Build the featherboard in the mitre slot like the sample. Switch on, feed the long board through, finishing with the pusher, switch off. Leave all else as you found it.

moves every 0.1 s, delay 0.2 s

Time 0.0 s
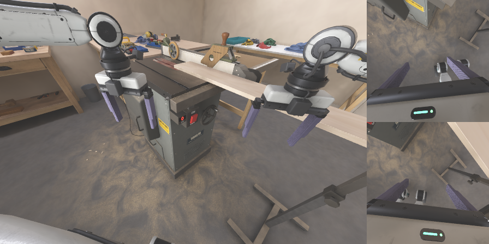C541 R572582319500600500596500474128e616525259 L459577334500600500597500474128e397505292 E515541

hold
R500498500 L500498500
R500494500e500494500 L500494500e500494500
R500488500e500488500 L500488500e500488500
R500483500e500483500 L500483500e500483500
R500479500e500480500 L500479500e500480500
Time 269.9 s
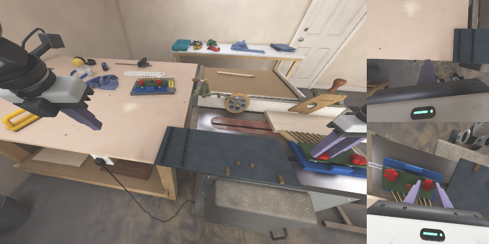C544 R629604312500600500400500502047e639545237 L438571315500595531600499500000e375534262 E500544

hold
hold
R500501500
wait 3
R500500500500504500460
R500500500500511500460
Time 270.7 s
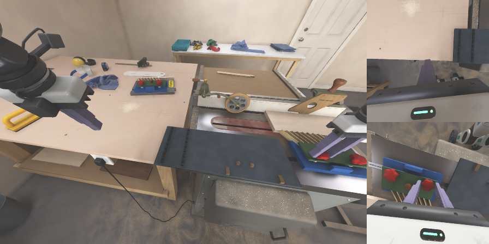C544 R629605312500600500400500502047e639545237 L438571315500595531600499500000e375534262 E500544

R500500500500530500460
R500500500500548500500
R500500500500557500500
R499500500500558500490
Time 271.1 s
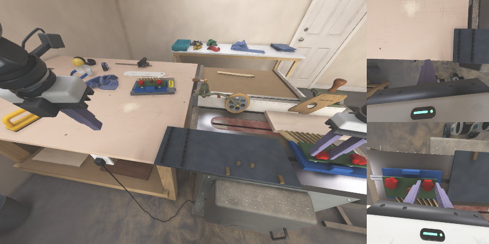C544 R629605312500600500406500534040e639546237 L438571315500595531600499500000e375534262 E500544

R500500500500558500490
R500500500500559500490
R500500500500559500500
R500500500500559500500
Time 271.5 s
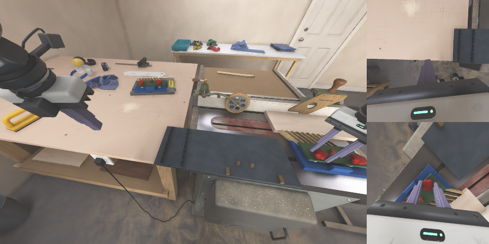C544 R629605312500600500456500590038e639546237 L438571315500595531600499500000e375534262 E500544

R500500500500559500500
R500500500500558500500
R500500500500558500500
R500500500500559500500
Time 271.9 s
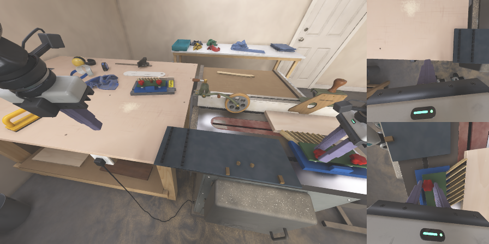C544 R629605312500600500552500586038e639546238 L438571315500595531600499500000e375534262 E500544

R500499499500559500500e501496500
R499499499500559500500
R499499500500559500500
R499499500500558500500
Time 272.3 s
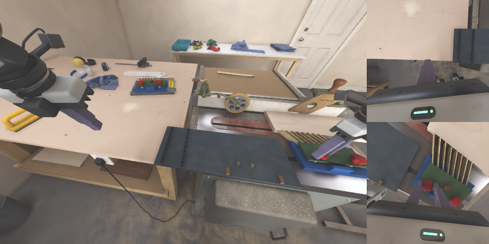C544 R629605312500600500599500514038e639546238 L438571315500595531600499500000e375534262 E500544

R499499500500558500500
R499499500500559500500
R499499500500559500500
R499499500500558500500
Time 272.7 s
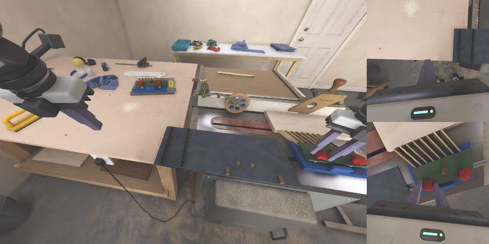C544 R629605312500600500574500432038e639546238 L438571315500595531600499500000e374534262 E500544

R499499500500558500500
R499499500500559500500
R499499500500559500500
R499499500500558500500
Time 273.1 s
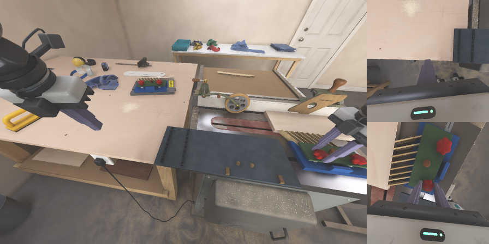C544 R629605311500600500505500400038e639546238 L438571315500595531600499500000e374534262 E500544

R499499500500558500500
R499499501500555500500
R499499501500534500500
R499499500500512500500
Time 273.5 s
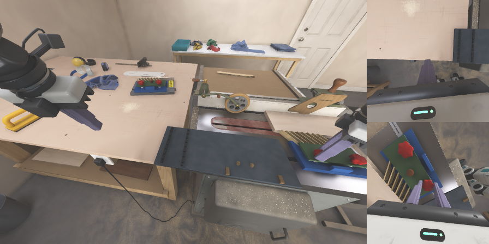C544 R629605311500600500420500441038e639546237 L438571315500595531600499500000e374534262 E500544

hold
hold
R499499500500496500510
R499499500500489500509
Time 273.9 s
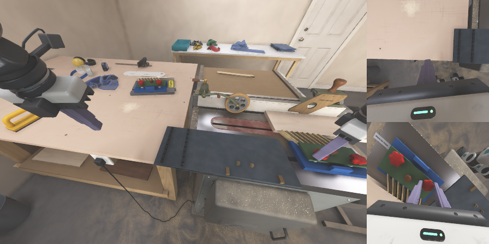C544 R629605311500600500409500458038e639546237 L438571315500595531600499500000e374534262 E500544

R499499500500470500500
R499499500500452500500
R499499500500443500500
R500500500500442500500
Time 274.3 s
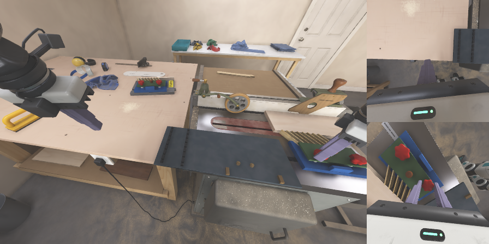C544 R629605311500600500420500440041e639546237 L438571315500595531600499500000e374534262 E500544

R501501500500443500500
R501500500500443500500e501497499
R501500500500443500500
R500499500500443500500
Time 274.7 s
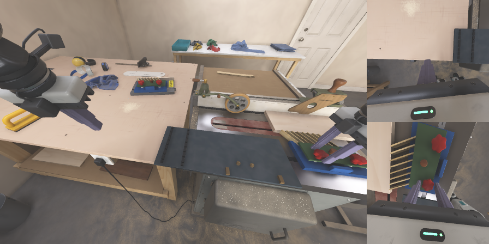C544 R629605312500600500493500400047e639546238 L438571315500595531600499500000e375534262 E500544

R500500500500443499500
R500500500500443499500
R500500500500444500500
R500500500500443500500
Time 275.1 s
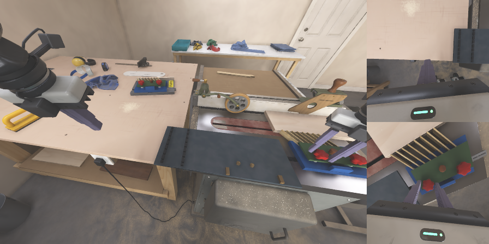C544 R629605312500600500579500438047e639546237 L438571315500595531600499500000e375534262 E500544

R500500500500443500500
R500500500500443500500
R500500500500443500500
R500500500500443499500
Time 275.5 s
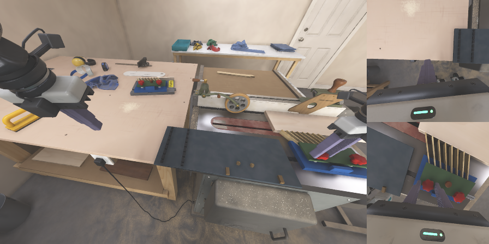C544 R629605312500600500598500519047e639546237 L438571315500595531600499500000e375534262 E500544

R500500500500443499500
R500500500500443500500
R500500500500443500500
R500500500500443500500
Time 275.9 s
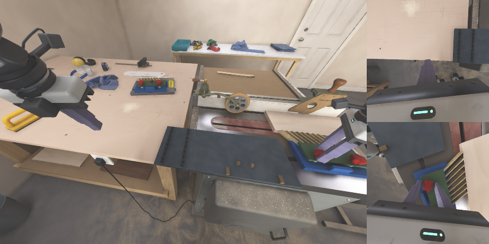C544 R629605312500600500558500581047e639546238 L438571315500595531600499500000e375534262 E500544

R500500500500443500500
R500500500500443500500
R500500500500443500500e501497499
R500500500500447500500
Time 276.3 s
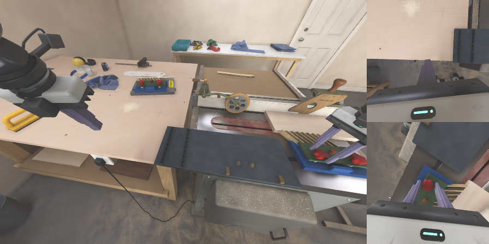C544 R629605312500600500476500597047e639546238 L438571315500595531600499500000e375534262 E500544

R500500500500467500500
hold
hold
hold
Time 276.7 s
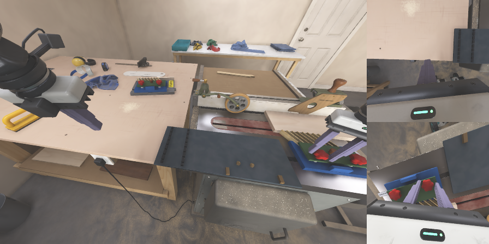C544 R629605312500600500418500558047e639546238 L438571315500595531600499500000e375534262 E500544

R500500500500504500460
R500500500500511500460
R500500500500529500460
R500500500500547500500
